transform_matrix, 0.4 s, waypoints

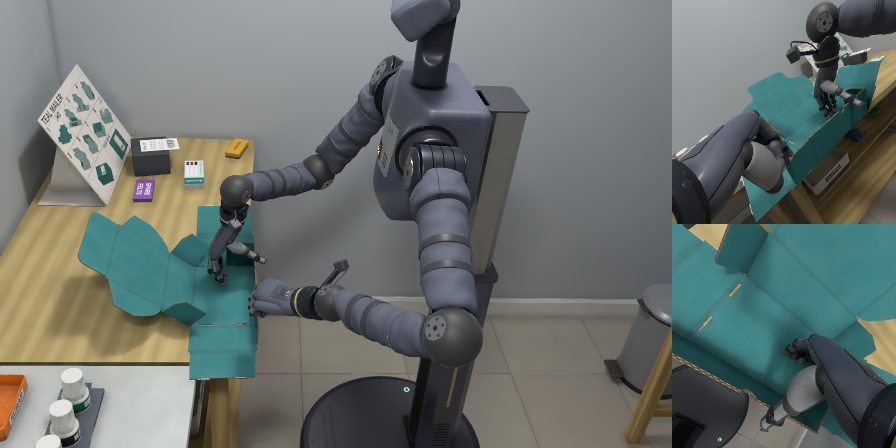R 435 -46 842, -51 -1 -86, 86 3 -51, 96, tips 14 -16 122, 20 97 126, 4 97 125, -13 95 122, -28 96 107. L 377 164 905, 24 -43 -87, -84 35 -41, 0, tips 21 -44 81, 18 -45 124, 6 -43 74, -10 -40 66, -23 -39 60. Base. Camera 396 1326 1880, -11 -83 -54, -99 9 7
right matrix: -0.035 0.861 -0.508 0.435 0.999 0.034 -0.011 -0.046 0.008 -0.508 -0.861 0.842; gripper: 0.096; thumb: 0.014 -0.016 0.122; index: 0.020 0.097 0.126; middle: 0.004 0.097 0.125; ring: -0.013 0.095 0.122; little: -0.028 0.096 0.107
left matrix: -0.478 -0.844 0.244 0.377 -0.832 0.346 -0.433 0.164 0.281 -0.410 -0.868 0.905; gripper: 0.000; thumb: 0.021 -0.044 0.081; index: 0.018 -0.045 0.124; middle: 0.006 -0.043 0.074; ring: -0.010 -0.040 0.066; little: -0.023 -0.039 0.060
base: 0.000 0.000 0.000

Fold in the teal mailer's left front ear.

right matrix: -0.036 0.857 -0.514 0.433 0.999 0.032 -0.017 -0.047 0.002 -0.515 -0.857 0.835; gripper: 0.082; thumb: 0.015 -0.006 0.125; index: 0.021 0.096 0.126; little: -0.028 0.095 0.107
left matrix: -0.541 -0.795 0.274 0.404 -0.800 0.386 -0.460 0.156 0.260 -0.468 -0.845 0.863; thumb: 0.021 -0.045 0.081; index: 0.017 -0.047 0.124
